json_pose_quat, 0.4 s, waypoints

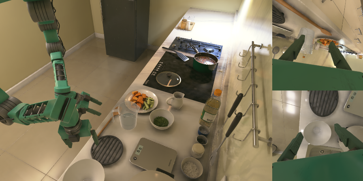R 519 -183 231, 3 10 -99, 87 49 7, 104. L 382 116 89, 66 38 -64, -50 86 0, 78. Base. Camera 904 -476 921, -31 68 -67, 91 43 1
{"right": {"position": [0.519, -0.183, 0.231], "rotation": [0.014, -0.502, -0.863, -0.050], "gripper": 0.104}, "left": {"position": [0.382, 0.116, 0.089], "rotation": [0.408, -0.237, 0.875, 0.109], "gripper": 0.078}, "base": [0.000, 0.000, 0.000]}

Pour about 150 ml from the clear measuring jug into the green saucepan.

{"left": {"position": [0.382, 0.117, 0.089], "rotation": [0.409, -0.237, 0.875, 0.110]}, "base": [0.000, -0.066, 0.001]}
